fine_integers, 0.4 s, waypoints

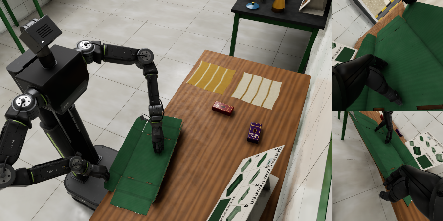R 363 -207 842, 0 0 -100, 81 58 0, 13, tips 13 22 105, 17 50 105, 3 46 104, -11 53 102, -24 55 92. L 507 89 814, 0 0 -100, -47 88 0, 81, tips 12 11 103, 18 -89 104, 2 -91 105, -11 -90 102, -24 -88 86. Base. Camera 1017 -613 2075, -34 56 -75, 89 45 -7
36250,-20734,84168,14375,27901,4,1350,1312,2210,10472,1743,5027,10533,329,4614,10414,-1057,5307,10249,-2359,5462,9190,50695,8948,81429,-7642,30451,50,8060,1221,1084,10309,1768,-8933,10414,195,-9123,10484,-1052,-9011,10210,-2363,-8787,8574,0,0,0

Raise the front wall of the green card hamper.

36721,-21079,84188,14320,27869,188,0,1243,3158,10474,1744,4217,10548,327,4132,10566,-1064,4461,10168,-2272,4473,9194,50479,8975,81071,-7608,30559,330,8060,1225,1092,10310,1774,-8903,10426,359,-8850,10613,-1054,-9012,10209,-2365,-8787,8575,-48,4,-1
